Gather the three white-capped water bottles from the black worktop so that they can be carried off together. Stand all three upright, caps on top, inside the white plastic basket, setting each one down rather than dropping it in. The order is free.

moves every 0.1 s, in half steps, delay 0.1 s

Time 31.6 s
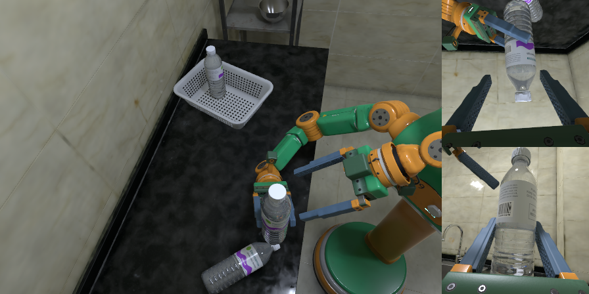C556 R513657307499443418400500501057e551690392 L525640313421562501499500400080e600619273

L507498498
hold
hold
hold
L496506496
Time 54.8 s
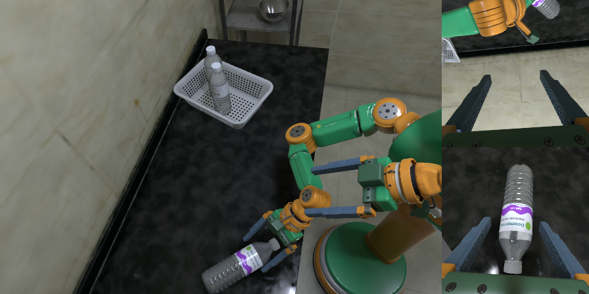C556 R501711305439572467452500588080e539680373 L531642316424561521473500404080e603623263

R499500501
L501498501
hold
R503500500 L503500500
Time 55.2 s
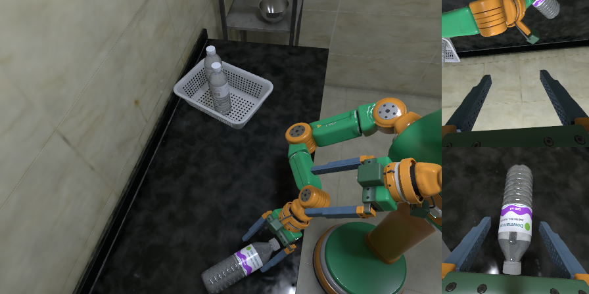C556 R500711305439572467452500588080e539680374 L531642316424561521473500404080e602623263

hold
R497502497
R490508493
R477518486500502500500
R463528481
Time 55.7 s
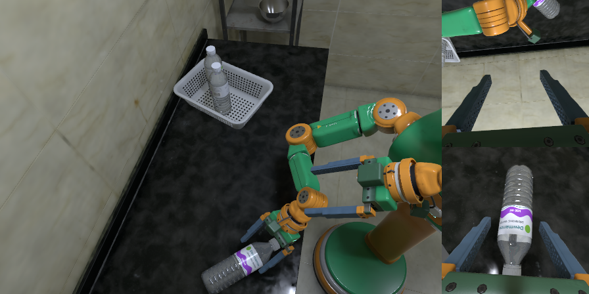C556 R498713303439572468453500588080e540680372 L531642316424561521473500404080e603623263

R457536478
R458540480500500500500
R464538482
R471532484
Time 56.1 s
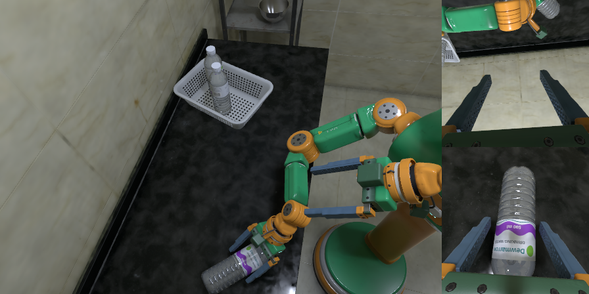C556 R488721299439573468453500588080e540681366 L531642316424561521473500404080e603623263

R481524488
R488516492
R494508497
hold
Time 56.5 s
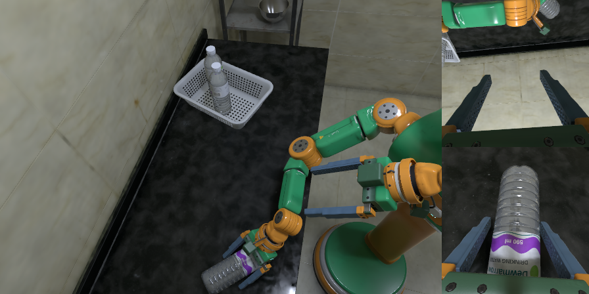C556 R485725297439572468453500588080e541682363 L531642316424561521473500404080e603623263

R503500500
R503500500500500500465
hold
hold
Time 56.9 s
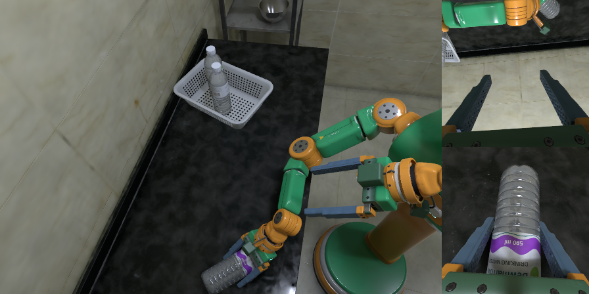C556 R485725297439572468453500588062e541682363 L531642316424561521473500404080e603623263

hold
hold
hold
R503486500
R503474503
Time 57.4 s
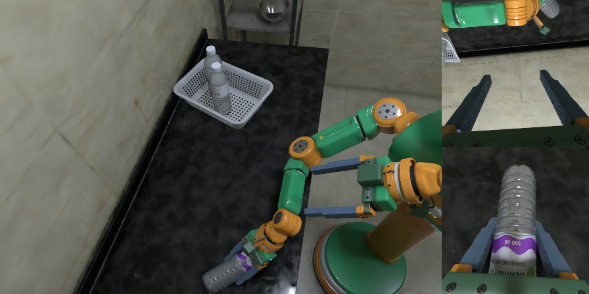C556 R485725297439572468453500588057e541682363 L531642316424561521473500404080e603623263

R503454511506494500500
R508438527513490501500
R507434542517484502500
R506440552523480502500
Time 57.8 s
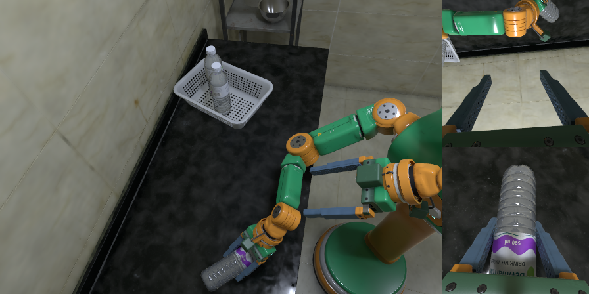C556 R486716301441574469449495586057e538677368 L530642316424561521473500404080e603623263

R506448558526478502500
R506452561527478501500
R507454565527478501500
R507454568527478501500
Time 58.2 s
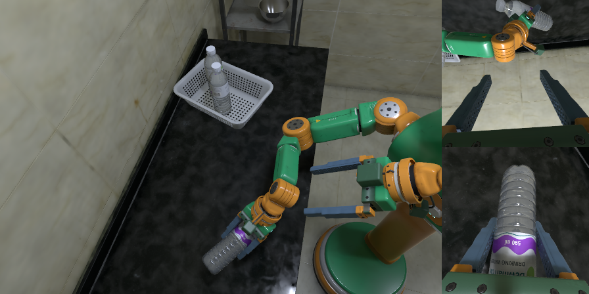C556 R486706313445579473435480574057e536670376 L530642316424561521473500404080e603623263

R507458571527478501500
R507460573527476501500
R506462575526476502500
R507466576527478501500
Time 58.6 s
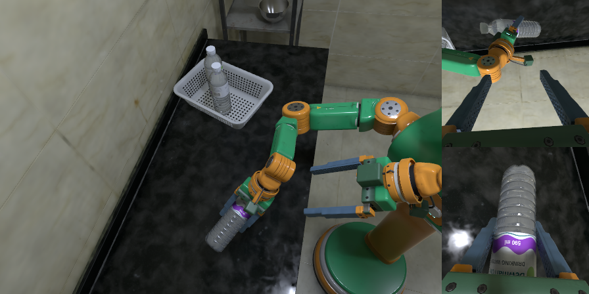C556 R488698327448583479424467556057e537664386 L530642316424561521473500404080e603623263

R509468578527478501500
R508468579527478501500
R509470580527478501500
R509472583527478501500
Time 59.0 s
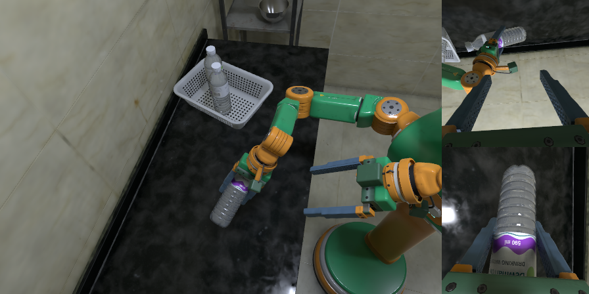C556 R489692344451586487417458536057e540660395 L530642316424561521473500404080e603623263

R508476585527478501500
R508476585527478501500
R508478585527476501500
R509478586526476502500
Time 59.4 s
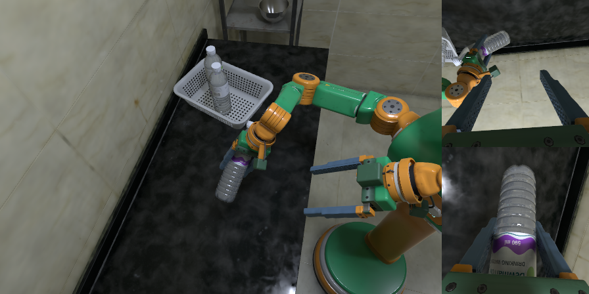C556 R490688361451587495413452513057e545657404 L530642316424561521473500404080e603623263

R511482587526478502500
R511484587527478501500
R509484586527478501500
R508484585527478501500
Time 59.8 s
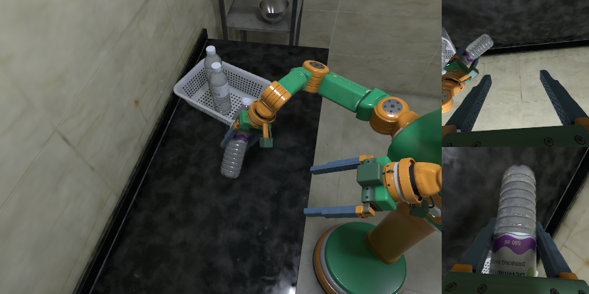C556 R491685379451587502413451489057e552656412 L530642316424561521473500404080e603623263

R508486588527476501500
R509488586527476501500
R509488586527478501500
R509488583527478501500
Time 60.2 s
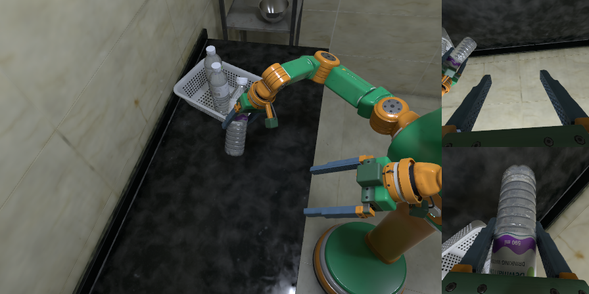C556 R492684397449585510418455465057e561654418 L530642316424561521473500404080e603623262

R508490582527478501500
R508492582526476502500
R508492579526476502500e534498516
R509492578527478501500e530500512
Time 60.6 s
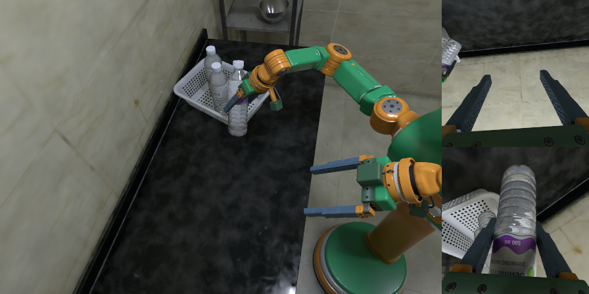C556 R492683414446582517426463444057e569653422 L530642316424561521473500404080e603623262

R507492576527478501500e529502511
R507494576527476501500
R507492573526476502500
R509492572526476502500
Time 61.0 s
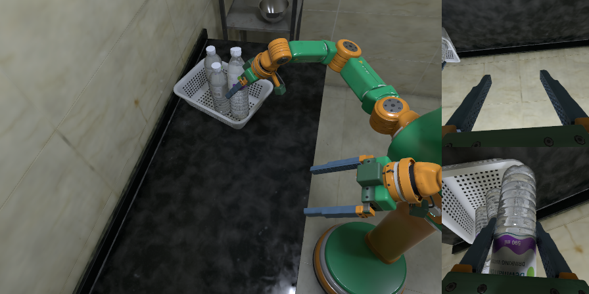C556 R493683430442578522437475426057e576653424 L530642316424561521473500404080e603623262

R510494568527478501500
R507494565527478501500
R507494559526478502500
R507494554523478502500
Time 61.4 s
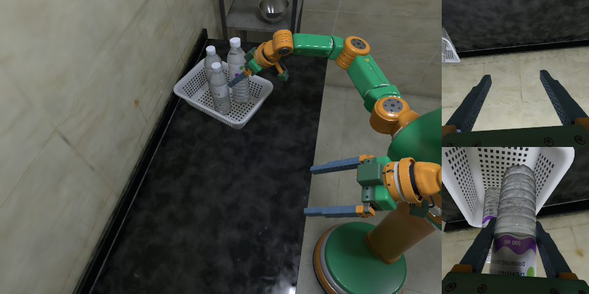C556 R493682444437573527451489414057e580653425 L530642316424561521473500404080e603623262

R507494539518484501500
R505492527513490501500
R505492513507494501500
hold
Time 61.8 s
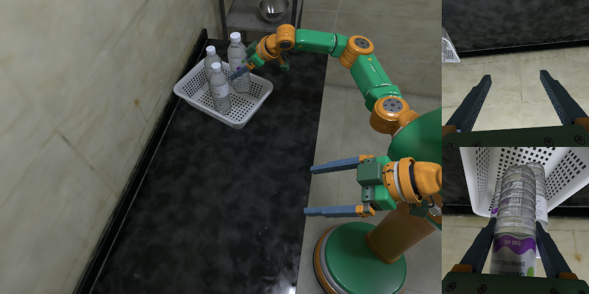C556 R494682453434570528460499408057e582653425 L530642316424561521473500404080e603623262

hold
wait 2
R506496497
R507494496
hold
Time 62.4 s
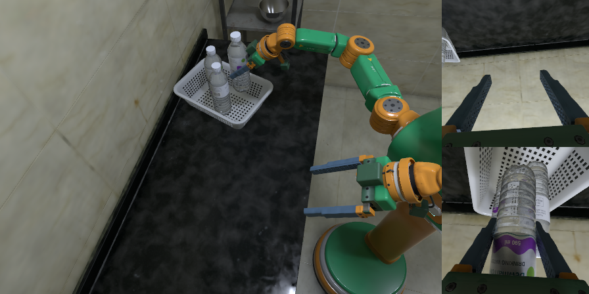C556 R494682453434569528461500408057e582653426 L530642316424561521473500404080e603623262

hold
hold
R501508501
R497522506
R497542509e494512500
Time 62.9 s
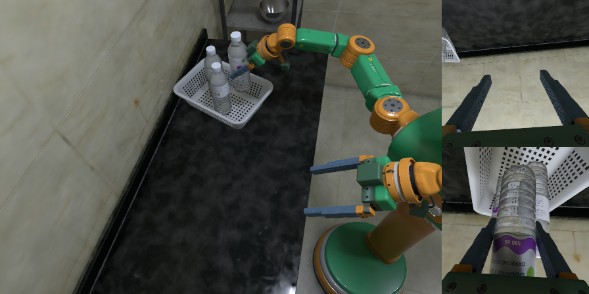C556 R493684453433569528461500408057e582653426 L530642316424561521473500404080e603623262

R499558510e493520502
R503566506
R506564500501500499500
R508554497
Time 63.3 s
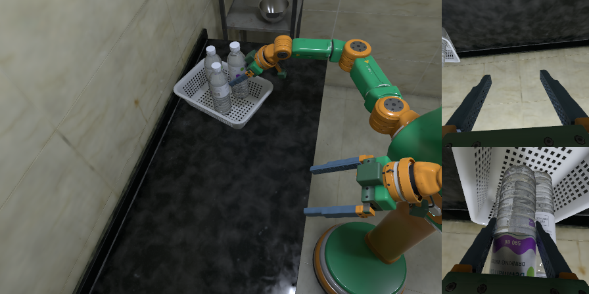C556 R492697455433569528461499408057e582656426 L530642316424561521473500404080e603623262

R507544496
R507530496
R506514497
R506504497
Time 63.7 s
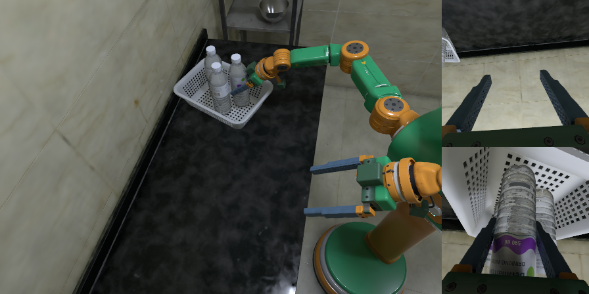C556 R492706455434569529461500408057e581657426 L530642316424561521473500404080e603623262

hold
hold
hold
hold
R504498498
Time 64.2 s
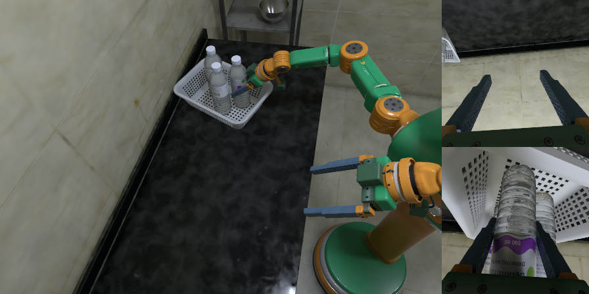C556 R492707455434569528460500408057e581657426 L530642316424561521473500404080e603623262

R504502498
R504504496
R504506496
R503496497
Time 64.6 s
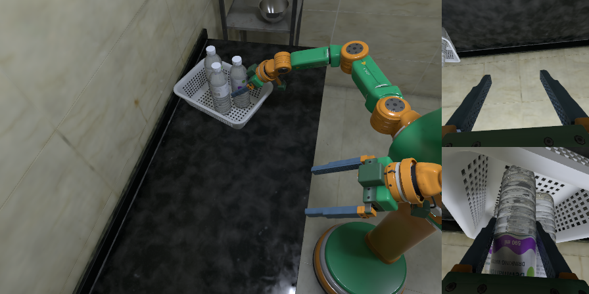C556 R492707455433568529460500408057e581657425 L531642316424561521473500404080e603623262

hold
hold
R504496498
hold
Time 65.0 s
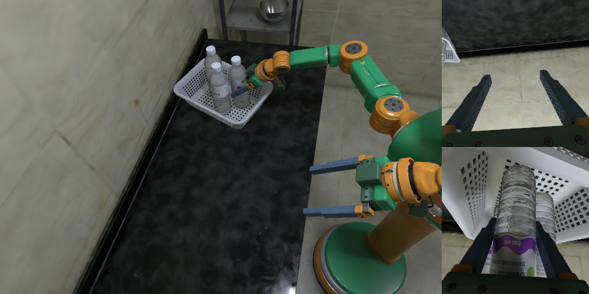C556 R492707455434569528461500408057e581657425 L530642316424561521473500404080e603623262

hold
R504500498501500501523
hold
hold
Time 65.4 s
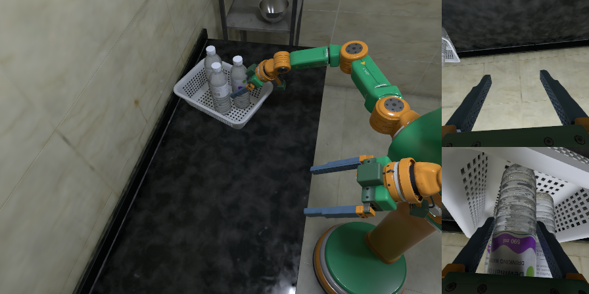C556 R492707455433569529461500408080e581657425 L531642316424561521473500404080e603623262

hold
hold
R504498498
R507494496
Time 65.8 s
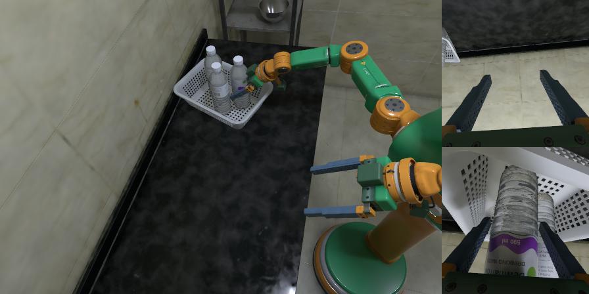C556 R492707455433569529461500408080e581657425 L530642316424561521473500404080e603623262

R511488494
R521478490
R534466485
R546452480
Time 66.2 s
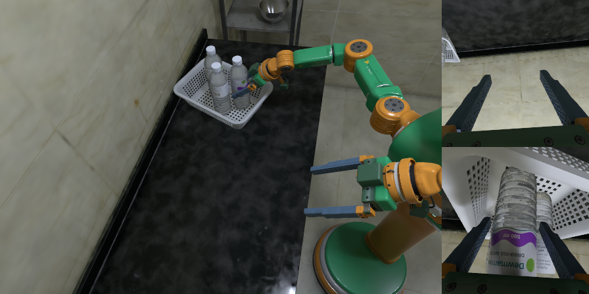C556 R496703453433569529461500408080e586656426 L530642316424561521473500404080e603623262

R556442476499500499500
R563436472
R563434472e556488493
R555442475499500501500
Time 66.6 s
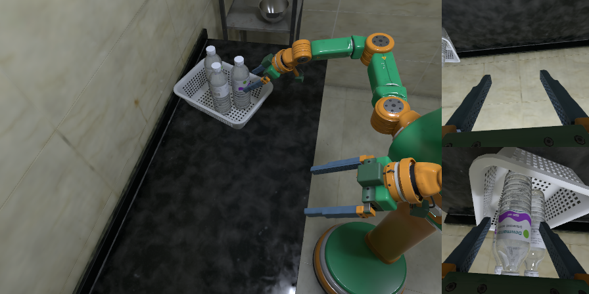C556 R508690448434569529460501408080e598652425 L531642316424561521473500404080e603623262

R539458482
R524476490
R510490496
R504498498
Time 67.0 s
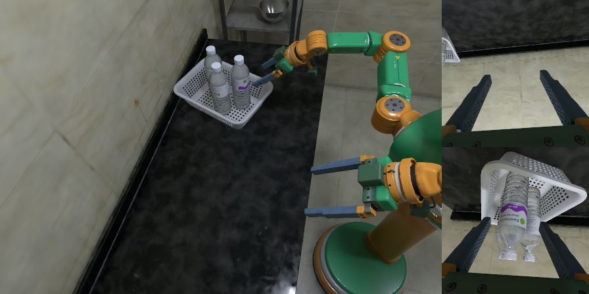C556 R514684446433569529460500408080e604651424 L531642316424561521473500404080e602623262

hold
hold
hold
hold
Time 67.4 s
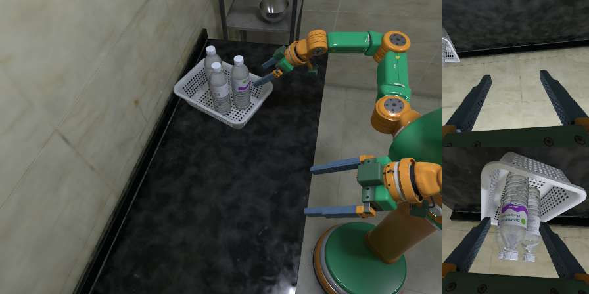C556 R514684446434569529461500408080e604651424 L531642316424561521473500404080e602623262

hold
hold
hold
hold
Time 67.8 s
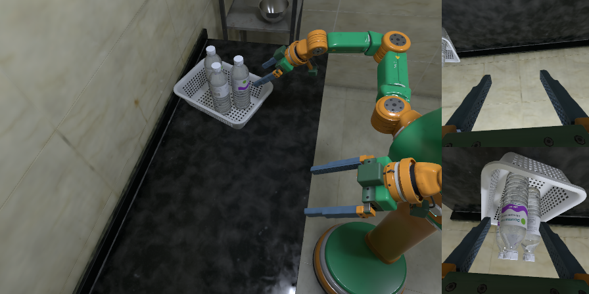C556 R514684446434569529461500408080e604651424 L531642316424561521473500404080e602623262

hold
hold
hold
hold
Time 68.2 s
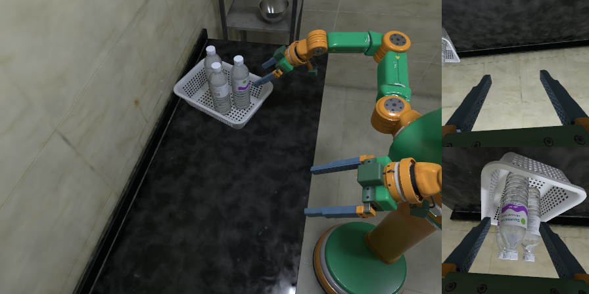C556 R514684446434569529461500408080e604651424 L531642316424561521473500404080e602623262

hold
hold
hold
hold
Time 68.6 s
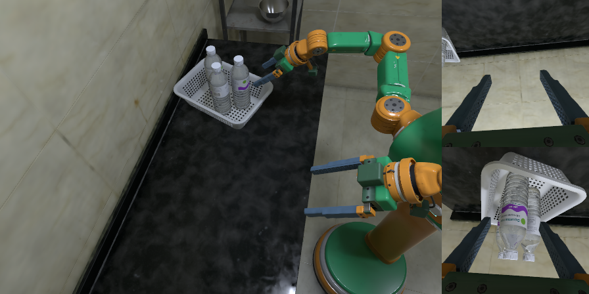C556 R514684446434569529461500408080e604651424 L531642316424561521473500404080e602623262

done
